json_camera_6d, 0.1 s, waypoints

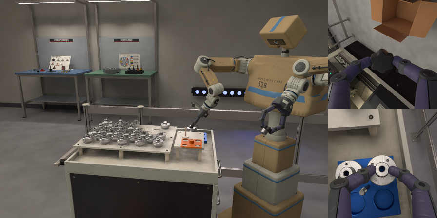R 187 110 1609, -53 76 39, 29 -27 92, 20, tips 0 -19 145, 0 17 146. L 433 77 1013, -62 78 -13, 76 63 15, 33, tips 0 25 145, 0 -25 146. Base. Camera 623, 0 -96 -27
{"right": {"position": [0.187, 0.110, 1.609], "rotation": [-0.800, -0.595, 0.080, 0.291, -0.267, 0.919], "gripper": 0.020, "thumb": [0.000, -0.019, 0.145], "index": [0.000, 0.017, 0.146]}, "left": {"position": [0.433, 0.077, 1.013], "rotation": [-0.198, 0.005, 0.980, 0.760, 0.632, 0.150], "gripper": 0.033, "thumb": [0.000, 0.025, 0.145], "index": [0.000, -0.025, 0.146]}, "base": [0.000, 0.000, 0.000]}

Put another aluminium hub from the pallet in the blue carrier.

{"right": {"position": [0.187, 0.115, 1.607], "rotation": [-0.803, -0.591, 0.077, 0.287, -0.269, 0.919], "gripper": 0.005, "thumb": [0.000, 0.003, 0.135], "index": [0.000, -0.015, 0.129]}, "left": {"position": [0.433, 0.077, 1.013], "rotation": [-0.197, 0.005, 0.980, 0.760, 0.632, 0.150], "gripper": 0.018, "thumb": [0.000, 0.001, 0.136], "index": [0.000, 0.009, 0.131]}, "base": [0.000, -0.001, 0.001]}
